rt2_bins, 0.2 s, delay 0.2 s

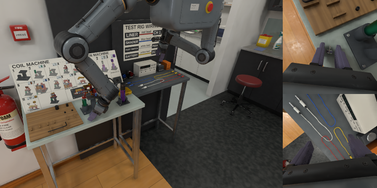R 391 -218 1098, 19 8 -98, 91 -40 14, 94. L 175 447 899, 32 48 -82, 83 -55 0, 29. Base. Camera -601 650 1523, 70 -50 -51, -56 -83 5

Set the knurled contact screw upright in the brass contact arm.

0 128 128 128 128 128 128 0 128 128 128 128 128 128 255 128 128 128
